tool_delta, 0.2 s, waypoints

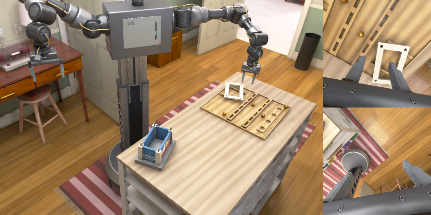R -488 696 1122, 0 100 0, -94 0 -34, 110. L 583 973 1577, 0 100 0, -95 0 33, 51. Base. Camera 1141, 2 61 79, 100 -3 0

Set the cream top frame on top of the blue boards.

R500502500500500500500 L501502500500500500500 B500500539
